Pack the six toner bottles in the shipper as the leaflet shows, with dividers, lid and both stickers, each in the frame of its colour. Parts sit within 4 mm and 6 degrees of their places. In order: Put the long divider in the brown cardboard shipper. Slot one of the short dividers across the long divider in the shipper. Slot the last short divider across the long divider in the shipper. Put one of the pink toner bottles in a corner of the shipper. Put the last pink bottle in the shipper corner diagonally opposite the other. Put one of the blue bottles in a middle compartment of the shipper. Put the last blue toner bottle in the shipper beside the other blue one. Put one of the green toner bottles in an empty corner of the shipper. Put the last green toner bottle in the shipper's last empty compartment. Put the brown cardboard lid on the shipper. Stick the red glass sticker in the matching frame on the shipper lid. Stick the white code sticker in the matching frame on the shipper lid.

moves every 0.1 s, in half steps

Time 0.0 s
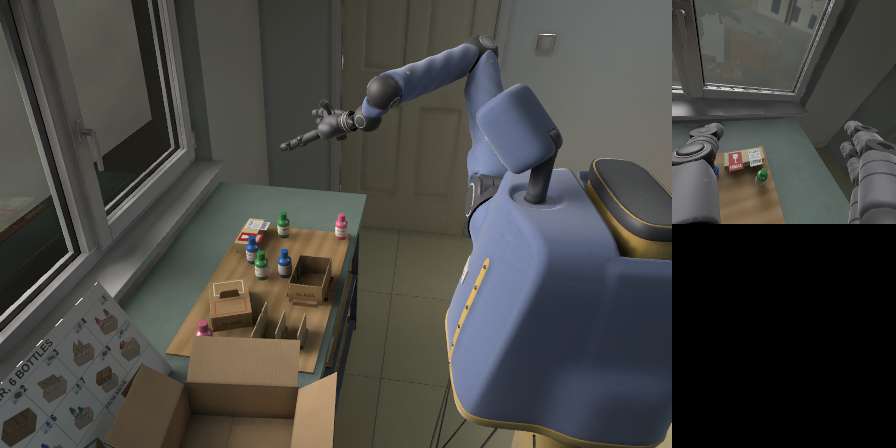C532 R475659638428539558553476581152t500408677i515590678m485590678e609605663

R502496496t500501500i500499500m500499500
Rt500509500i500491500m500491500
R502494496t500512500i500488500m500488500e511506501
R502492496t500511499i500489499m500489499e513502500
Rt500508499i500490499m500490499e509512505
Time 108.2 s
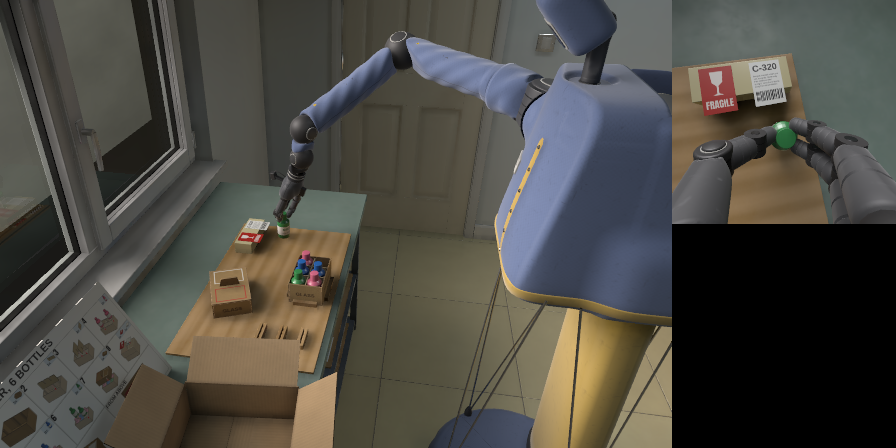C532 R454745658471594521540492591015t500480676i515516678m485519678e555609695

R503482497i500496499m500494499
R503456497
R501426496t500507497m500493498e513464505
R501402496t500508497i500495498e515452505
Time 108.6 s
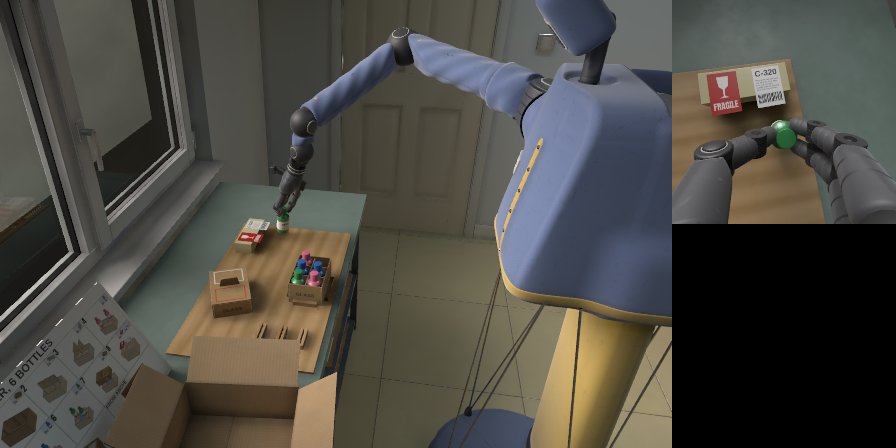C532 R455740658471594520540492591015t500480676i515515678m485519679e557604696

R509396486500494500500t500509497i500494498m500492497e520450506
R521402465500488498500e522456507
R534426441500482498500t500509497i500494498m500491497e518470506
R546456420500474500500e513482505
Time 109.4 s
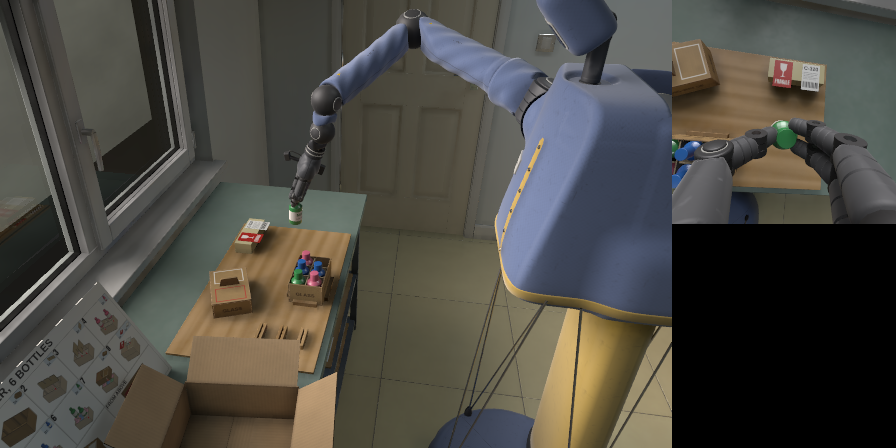C532 R470715631466594511509492599014t500481676i515515678m485519678e563592698

R557498404500468500500e490498492
R555498404500468498500e488498492
R555496404498468498500e485500489
R555496404498470498500
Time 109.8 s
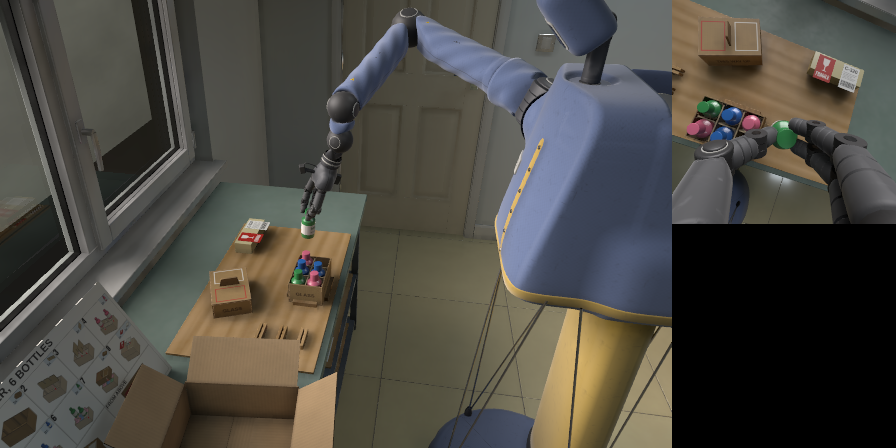C532 R482716610465594502485492599014t500481676i515515678m485519678e559591695

R552506411500472498500
R544522421500474500500
R531534446500482500500
R515540476498492500500
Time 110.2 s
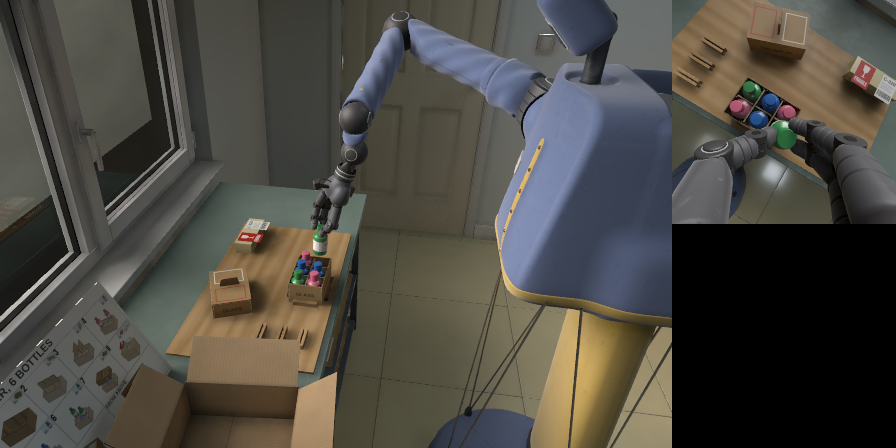C532 R491720594465594496468491594014t500481676i515515678m485519678e552594690

R505534493e499528504
hold
hold
R502496498
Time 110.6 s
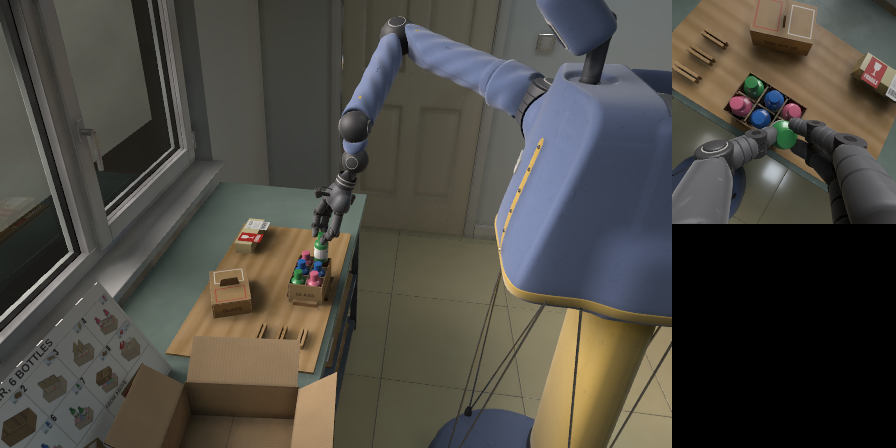C532 R492725593465594495467492594014t500481676i515515678m485519678e551597690

hold
hold
hold
R501506496503500495500
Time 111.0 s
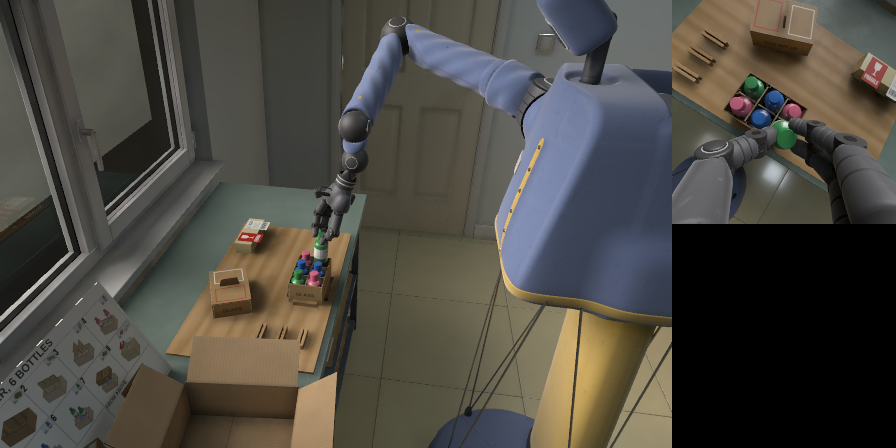C532 R492725593465594495467493594014t500481676i515515678m485519678e551597690

R501518496507500492500
R499532494507500494500
R499540496
R502550500
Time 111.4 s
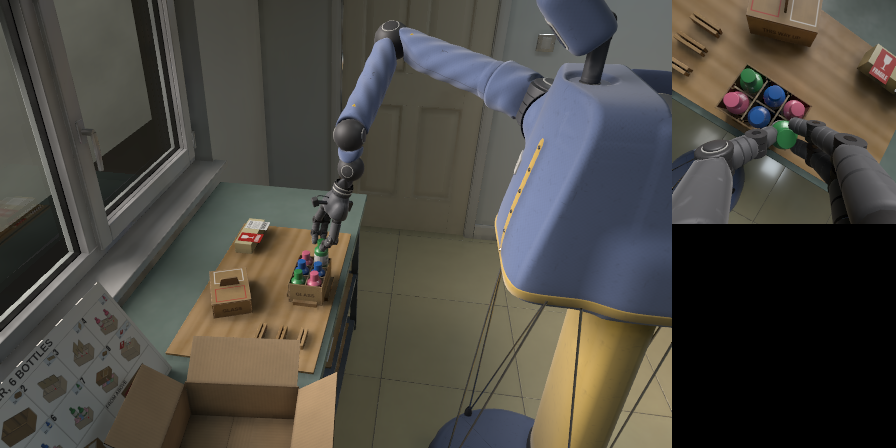C532 R491731593469595498467491594014t500481676i515515678m485519678e546600686

R504554499e494540501
R503546497e496532501
R503534497e501526504
R502516498
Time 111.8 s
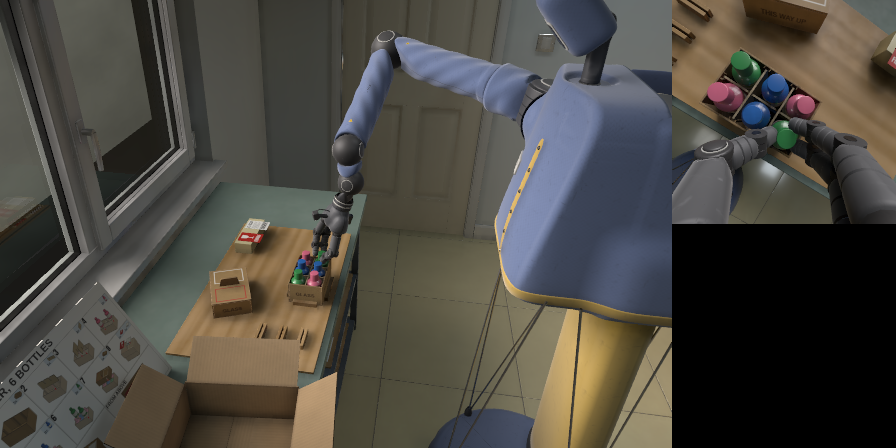C532 R492743593469595498467491594014t500481676i515515678m485519678e544607685

R502502498
hold
hold
hold
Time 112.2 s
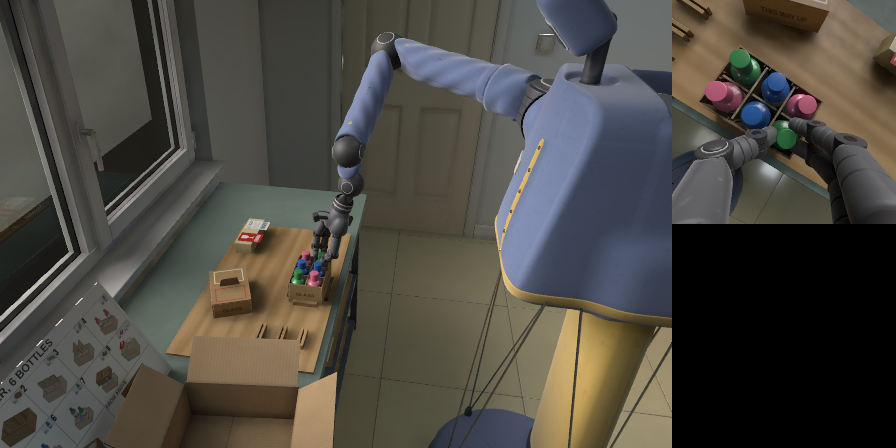C532 R492744593469595498467491594014t500481676i515515678m485519678e544608685

Rt500507498i500496499m500493498
Rt500502499i500499499m500497499
Rt500499500i500501500m500501500
Rt500498500i500502500m500502500
Rt500497500i500503500m500503500
Rt500497500i500503500m500503500
R502498498i500503500m500503500
Rm500501500
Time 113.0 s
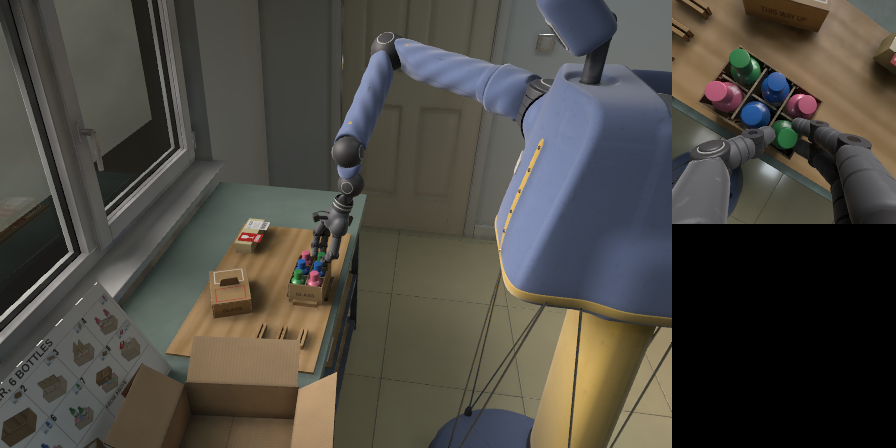C532 R492744593469595498467491594022t500477677i515519678m485523679e544608685

R502492498
R502470498i500503500
R499446496
R484428491500500498500
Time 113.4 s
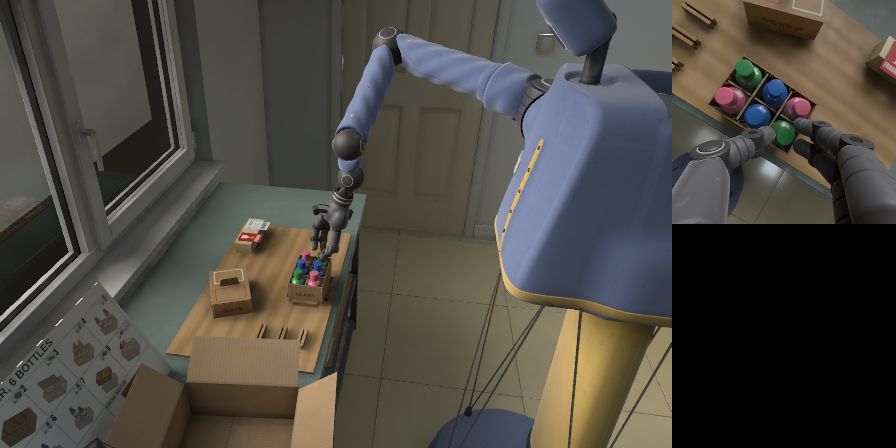C532 R491736592469595498467491594024t500476677i515522678m485523679e545604686

R462426486500502498500e495452487
R433450474501504496500e470466466
R413478466501506494500e452484449
R402494464501506494500e444498439
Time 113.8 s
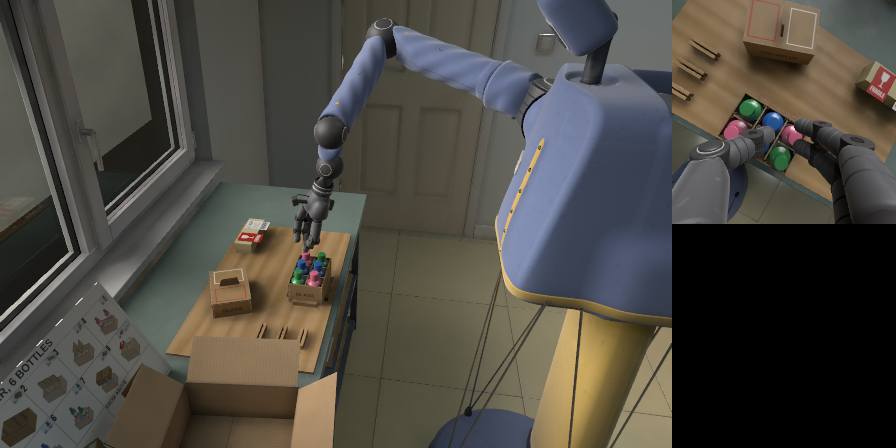C532 R475728587472596499469492595024t500476677i515522678m485523679e539596678

R400496464501506496500e446502438
R404496463502506498500e448506438
R406496463502506498500e450510437
R406496463501504496500e451512435
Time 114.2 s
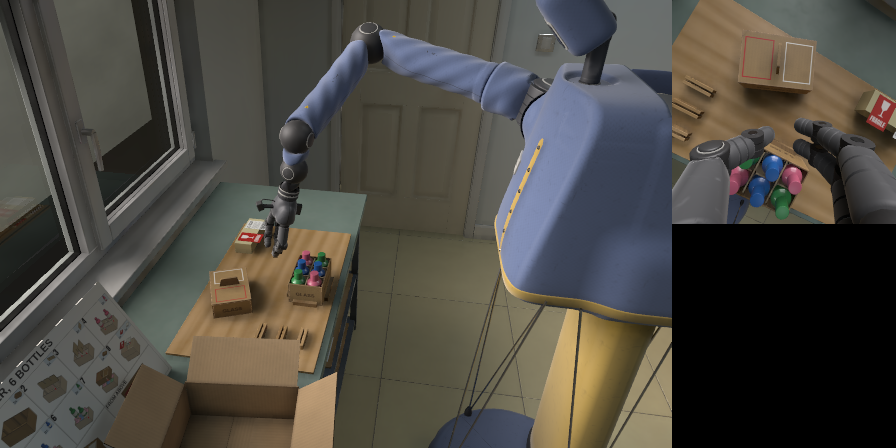C532 R456728581475597501473492596024t500476677i515522678m485523679e527596664

R404498464501504496500e452512431
R404500465502506498500e454514428
R406504465502506498500e455520426
R418520469e458530427
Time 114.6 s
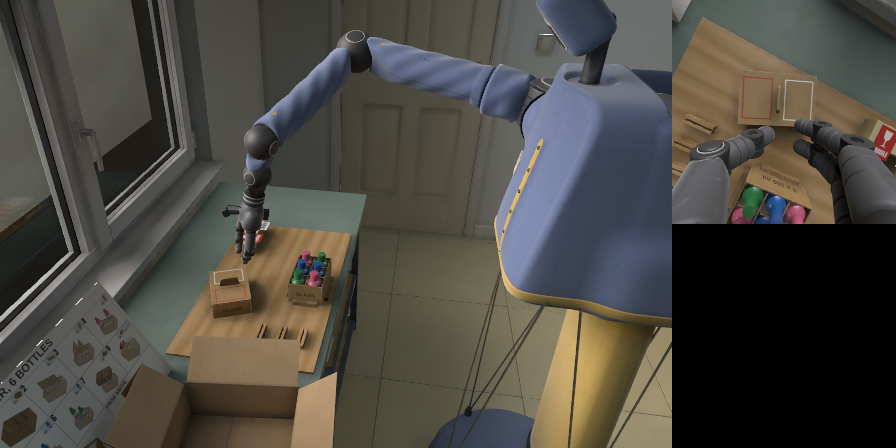C532 R432729572480598502476493597024t500476677i515523678m485523679e516599647

R431534474500502500500
R449534480
R469530488
R487516495
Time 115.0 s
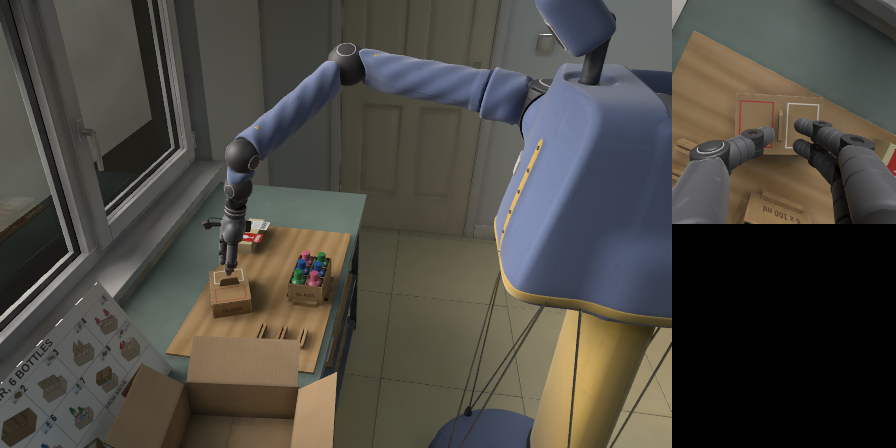C532 R423736569481598502477494597024t500476677i515523678m485523679e510605636

hold
hold
hold
hold
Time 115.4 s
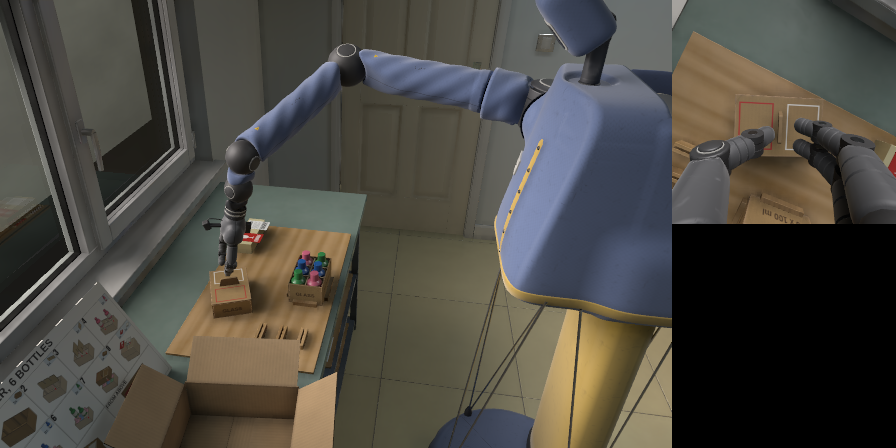C532 R422737569480598502477493597024t500476677i515523678m485523679e510606636

R501522494t500501500i500499500m500498499
R503546493t500504499i500497499m500496499
R503550493500500502500t500501500i500499500m500499500
R502538498t500503499i500497499m500497499
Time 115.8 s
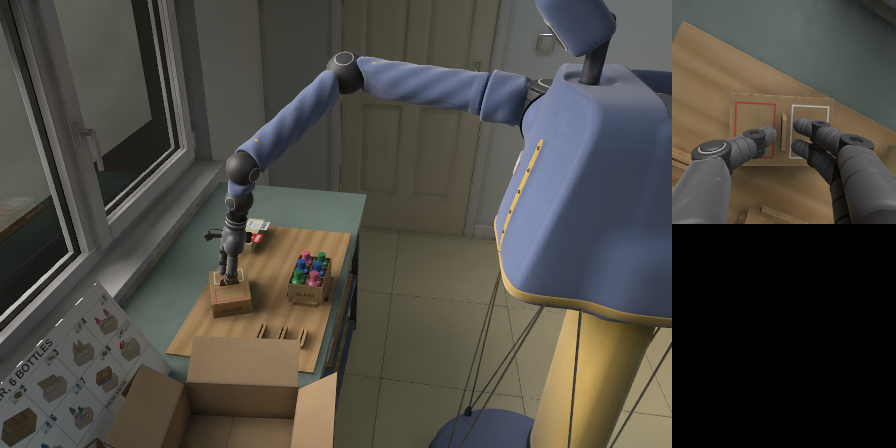C532 R422746568479598502477493597020t500478676i515521678m485521678e509611634

R504522499t500499500i500500501m500499500
hold
hold
hold
Rm500501500
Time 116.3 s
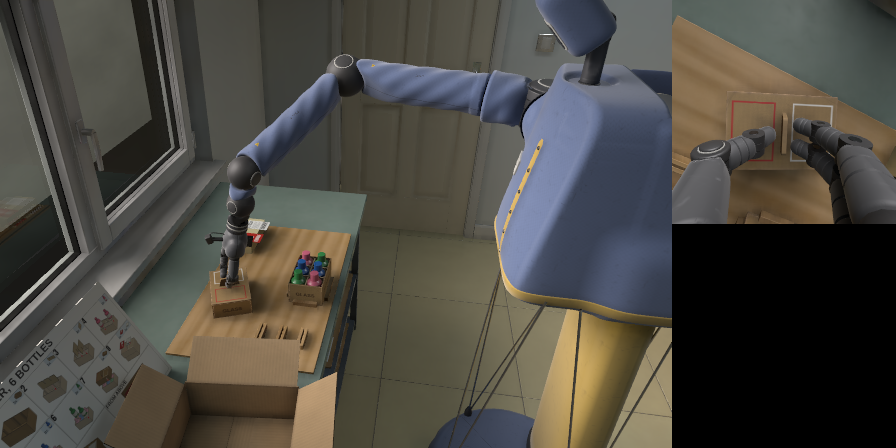C532 R422748568479598502477493597020t500478676i515521679m485520678e509613634

Rt500504500i500494499m500495500
hold
Ri500494499
Rt500504500i500495500m500495500
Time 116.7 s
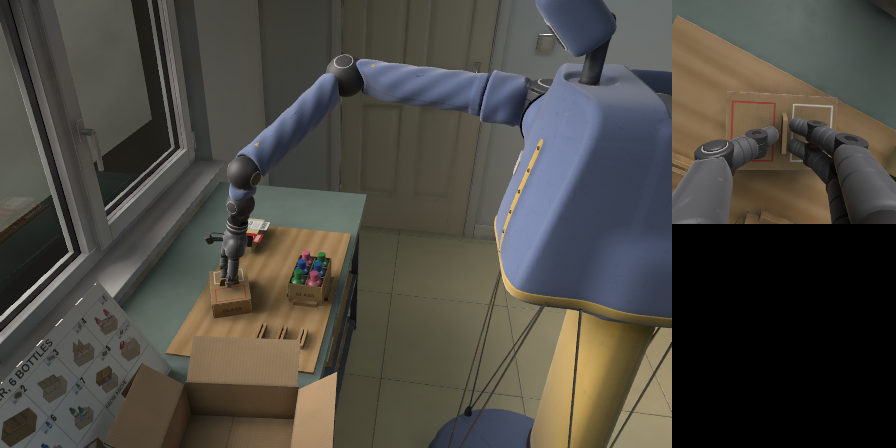C532 R422748568479598502477493597011t500482676i515515678m485515678e509613634

Ri500496500m500495500
Rt500504500i500496500m500495500
Rt500504500i500495500m500495500
Ri500495500m500495500
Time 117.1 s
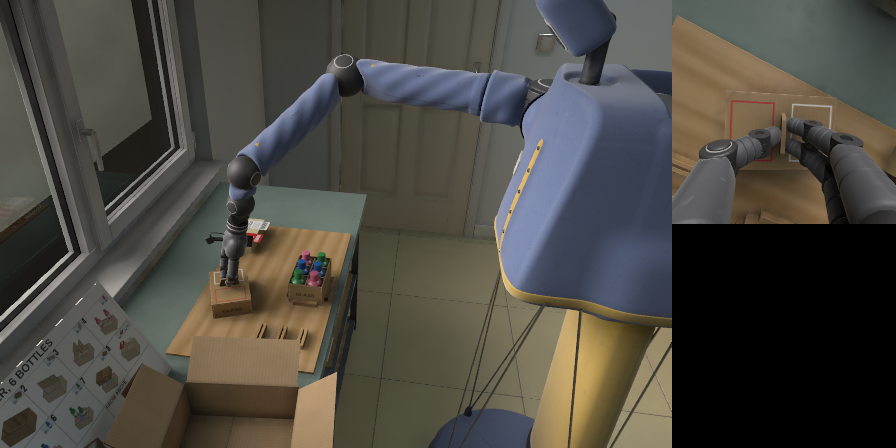C532 R422748568479598502477493597004t500485676i515512678m485511678e509613634

Rt500499500i500499500m500499500
Rt500504498i500498498m500497498
Rt500508496i500496497m500495497
Rt500510496i500494497m500494497
R502482498
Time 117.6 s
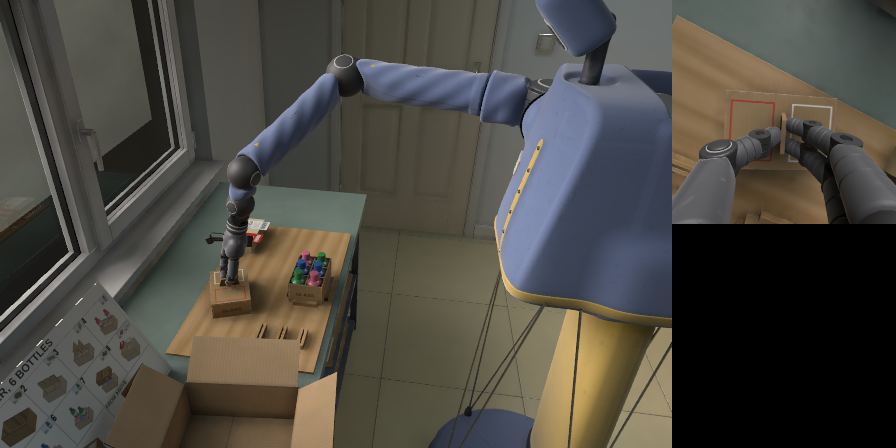C532 R422748568479598502477493597002t500486676i515510677m485510678e509613634

R502456498
R502426498
R504406499
R516400501500502500500
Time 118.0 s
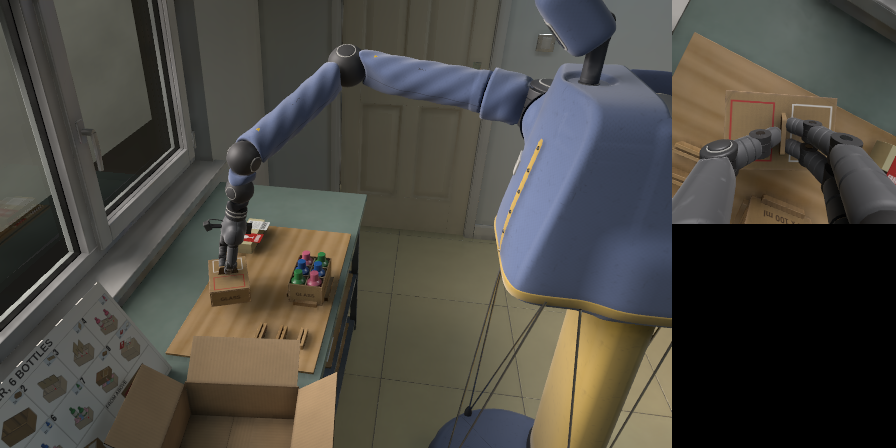C532 R422734568479598502477493597002t500486676i515510677m485510678e511604637

R536404506500506498500
R562426511500512498500
R587456516500518500500
R603482521502520500500e529484551
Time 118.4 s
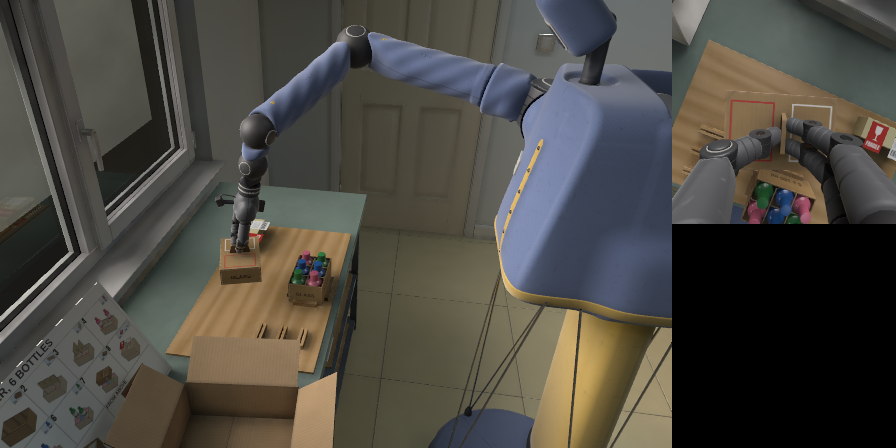C532 R435719571478598503485493599002t500486676i515510677m485510678e517595647

R607494520500520498500e529490549
R607500520500520498500
R607500520502520498500
R607498520502522498500
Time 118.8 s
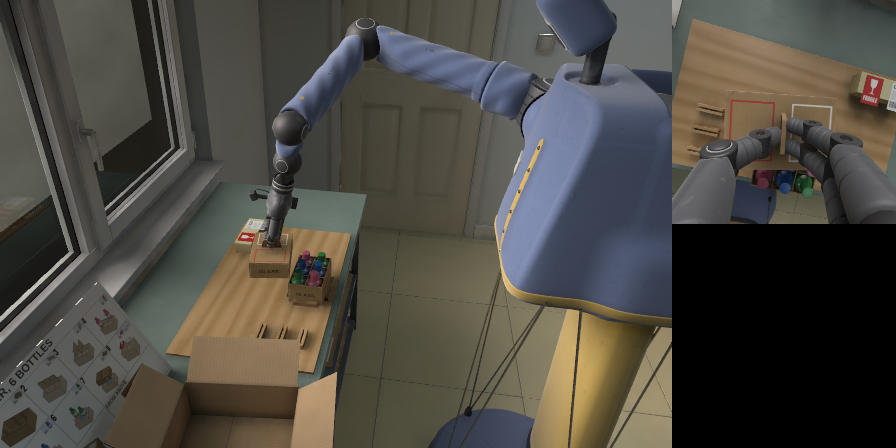C532 R458718576479598507500493600002t500486676i515510677m485510678e523592657

R609500521500522498500
R602508519500520498500e524504536
R587518516500516498500e518508527
R561530509502512498500
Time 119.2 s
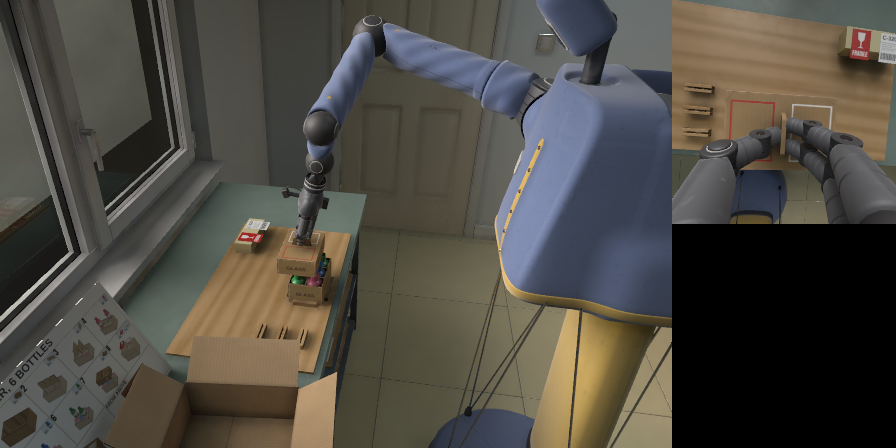C532 R479720581480598509514494599002t500486676i515510677m485510678e529592665

R529542504
R508536498
R502516498500500498500
hold
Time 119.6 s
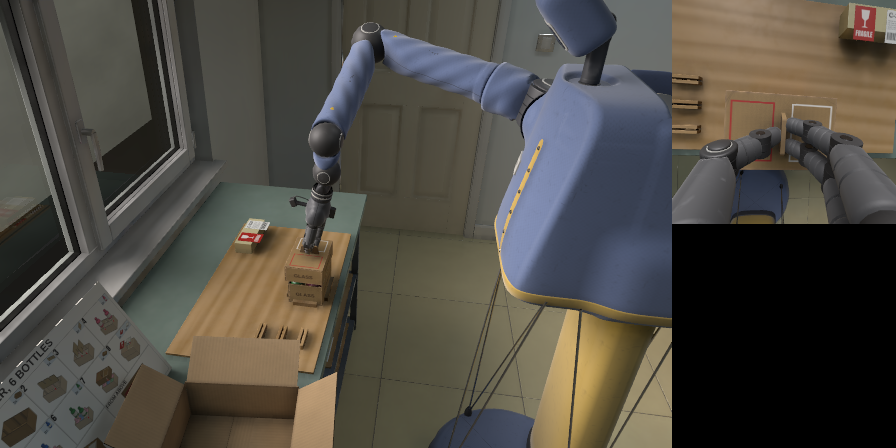C532 R483727581482598510517493598002t500486676i515510677m485510678e528597665

hold
R502496498
hold
hold
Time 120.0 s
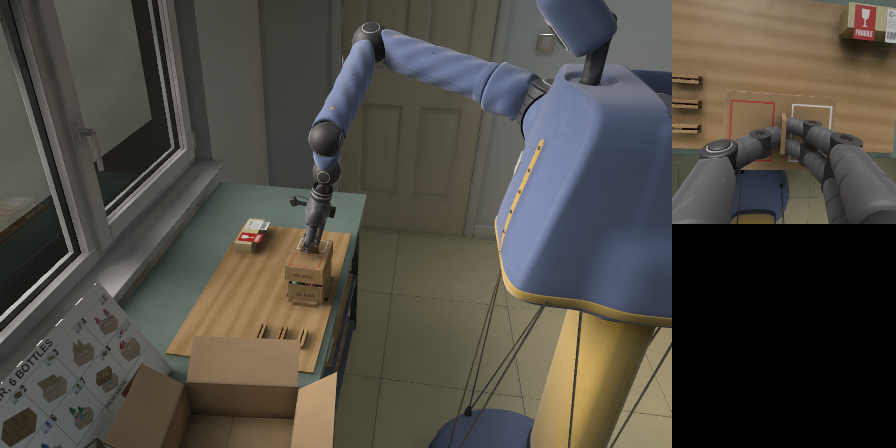C532 R483727582482598510517493598002t500486676i515510677m485510678e528597665

hold
R502506500
R502516502502498500500
R502518502
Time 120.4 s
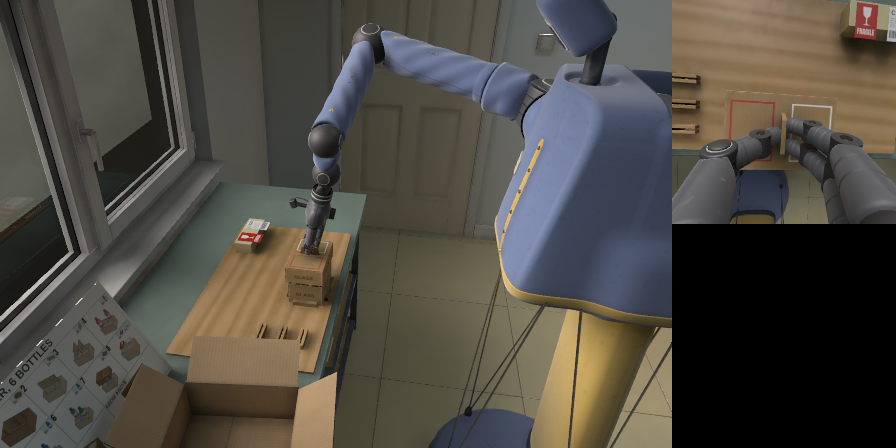C532 R483729582482598510516493598002t500486676i515510677m485510678e528598665

R502516498
R502516498
R503516497
R503518497
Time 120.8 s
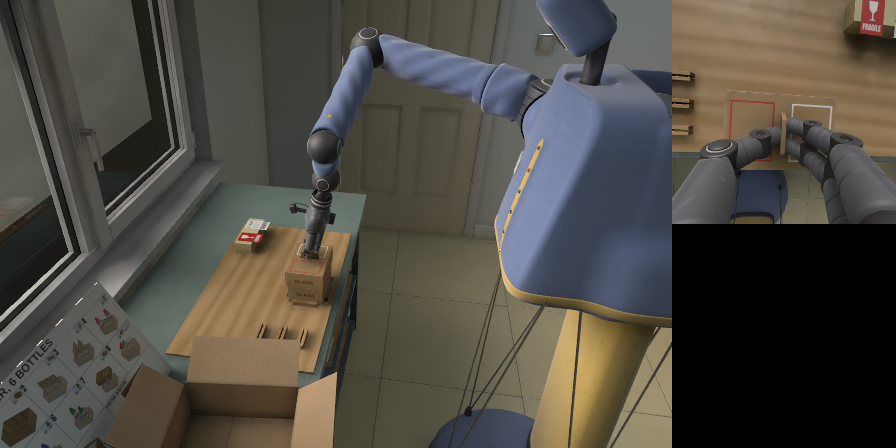C532 R483733582482598510516492598002t500486676i515510677m485510678e527601665

R502518498
hold
R502500500
hold
